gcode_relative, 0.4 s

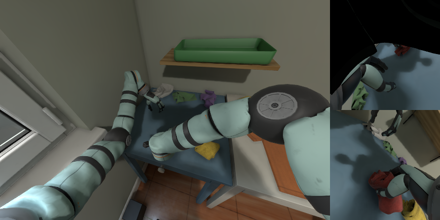R 506 115 771, 15 -1 -99, 98 -9 15, 20, tips 13 24 105, 17 56 105, 3 57 105. L 625 238 842, 0 0 -100, 0 100 0, 40, tips 13 -13 104, 18 -65 105, 4 -66 105. Base. Head 17 29. Camera 218 29 1259, 68 26 -68, 29 -96 -8

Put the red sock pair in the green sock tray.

T1 G91 G1 X3.7 Y-0.4 Z27.3 A0.0 B0.0 C0.0 S17.6
T1 M100 (index) 0.0 -1.3 0.7
T2 G91 G1 X0.0 Y0.0 Z0.0 A0.0 B0.0 C0.0 S39.6
